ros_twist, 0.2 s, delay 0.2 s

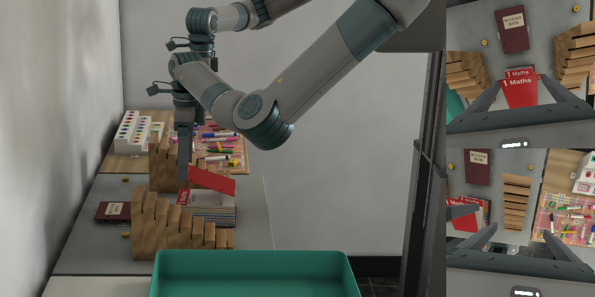R 516 -218 213, 0 0 -100, -1 -100 0, 128. L 553 1 140, 2 0 -100, -4 -100 0, 116. Base. Camera 477 1567 760, -1 -94 -34, -100 1 1

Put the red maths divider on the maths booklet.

right_twist: {linear: {x: 0.001, y: -0.002, z: -0.001}, angular: {x: 0.00, y: 0.00, z: 0.00}}
right_gripper: {position: 0.128}
left_twist: {linear: {x: -0.017, y: -0.002, z: -0.060}, angular: {x: 0.00, y: 0.43, z: 0.02}}
left_gripper: {position: 0.108}
cmd_vel: {linear: {x: 0.000, y: 0.000}, angular: {z: 0.00}}
